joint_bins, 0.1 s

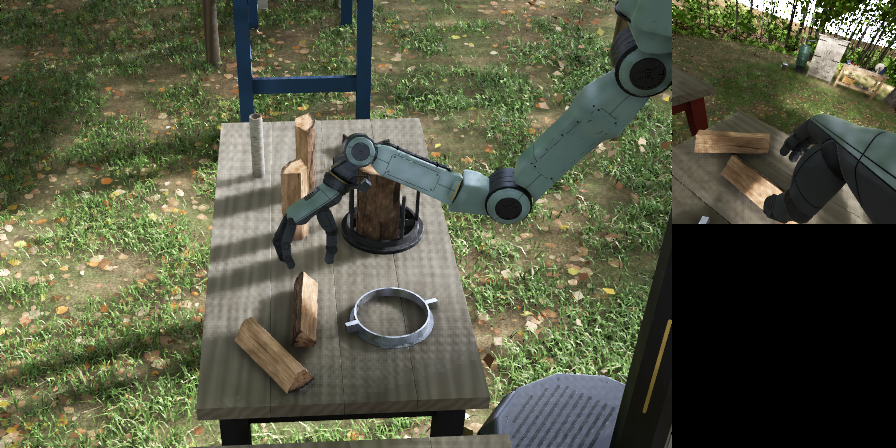R joints -27 28 84 28 -79 -9, 594 414 142, -23 27 -94, 70 71 3, 67, tips 19 13 149, 28 99 150, 5 99 150, -16 99 145. Torso joints 601. Base. Camera -371 1708 1412, 46 -66 -59, -82 -57 0

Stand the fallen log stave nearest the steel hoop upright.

117 125 134 106 133 135 151 128 128 128 128 128 128 128 128 128 128 128 128 128 128 128 128
